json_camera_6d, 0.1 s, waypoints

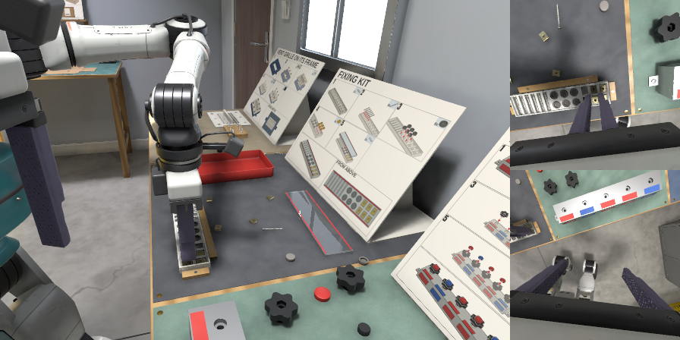R -203 90 254, -3 90 44, -16 43 -89, 128. L -120 140 589, -3 90 44, 27 43 -86, 17. Base. Camera 412, 3 -90 -44
{"right": {"position": [-0.203, 0.090, 0.254], "rotation": [0.987, 0.094, -0.134, -0.161, 0.432, -0.887], "gripper": 0.128}, "left": {"position": [-0.120, 0.140, 0.589], "rotation": [0.961, -0.096, 0.259, 0.275, 0.429, -0.861], "gripper": 0.017}, "base": [0.000, 0.000, 0.000]}

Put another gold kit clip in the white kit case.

{"right": {"position": [-0.203, 0.090, 0.255], "rotation": [0.987, 0.095, -0.133, -0.161, 0.432, -0.887], "gripper": 0.128}, "left": {"position": [-0.120, 0.139, 0.589], "rotation": [0.959, -0.096, 0.265, 0.280, 0.430, -0.858], "gripper": 0.021}, "base": [0.000, 0.000, 0.000]}
